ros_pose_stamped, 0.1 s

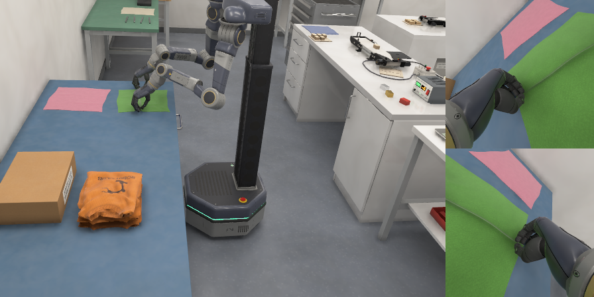R 495 -142 813, 1 -1 -100, 100 -1 1, 4, tips 16 43 120, 21 60 123, 4 64 124, -13 65 122, -27 67 109. L 492 104 813, 1 0 -100, -100 1 -1, 0, tips 17 -46 119, 21 -60 123, 4 -61 123, -12 -62 121, -28 -64 109. Base. Camera 432 1989 1727, -17 -84 -52, -99 15 7
right_pose: {position: {x: 0.4952, y: -0.1415, z: 0.8132}, orientation: {x: 0.711, y: 0.703, z: 0.000, w: 0.006}}
right_gripper: {position: 0.0043}
right_thumb: {thumb_x: 0.0164, thumb_y: 0.0426, thumb_z: 0.1200}
right_index: {index_x: 0.0208, index_y: 0.0598, index_z: 0.1234}
right_middle: {middle_x: 0.0042, middle_y: 0.0640, middle_z: 0.1236}
right_ring: {ring_x: -0.0130, ring_y: 0.0650, ring_z: 0.1218}
right_little: {little_x: -0.0272, little_y: 0.0671, little_z: 0.1092}
left_pose: {position: {x: 0.4918, y: 0.1037, z: 0.8130}, orientation: {x: -0.704, y: 0.710, z: -0.004, w: 0.002}}
left_gripper: {position: 0.0000}
left_thumb: {thumb_x: 0.0167, thumb_y: -0.0455, thumb_z: 0.1189}
left_index: {index_x: 0.0209, index_y: -0.0596, index_z: 0.1233}
left_middle: {middle_x: 0.0040, middle_y: -0.0610, middle_z: 0.1233}
left_ring: {ring_x: -0.0124, ring_y: -0.0621, ring_z: 0.1213}
left_little: {little_x: -0.0276, little_y: -0.0640, little_z: 0.1095}
base: {forward: 0.0000, left: 0.0000, turn_left: 0.000}

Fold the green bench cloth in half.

right_pose: {position: {x: 0.4950, y: -0.1420, z: 0.8127}, orientation: {x: 0.711, y: 0.703, z: -0.001, w: 0.004}}
right_gripper: {position: 0.0295}
right_thumb: {thumb_x: 0.0144, thumb_y: 0.0236, thumb_z: 0.1250}
right_index: {index_x: 0.0208, index_y: 0.0698, index_z: 0.1264}
right_middle: {middle_x: 0.0042, middle_y: 0.0690, middle_z: 0.1266}
right_ring: {ring_x: -0.0130, ring_y: 0.0685, ring_z: 0.1217}
right_little: {little_x: -0.0275, little_y: 0.0704, little_z: 0.1092}
left_pose: {position: {x: 0.4925, y: 0.1037, z: 0.8126}, orientation: {x: -0.704, y: 0.710, z: -0.004, w: 0.001}}
left_gripper: {position: 0.0052}
left_thumb: {thumb_x: 0.0157, thumb_y: -0.0401, thumb_z: 0.1212}
left_index: {index_x: 0.0206, index_y: -0.0589, index_z: 0.1239}
left_middle: {middle_x: 0.0040, middle_y: -0.0614, middle_z: 0.1246}
left_ring: {ring_x: -0.0124, ring_y: -0.0581, ring_z: 0.1213}
left_little: {little_x: -0.0276, little_y: -0.0600, little_z: 0.1095}
base: {forward: -0.0002, left: -0.0001, turn_left: 0.000}
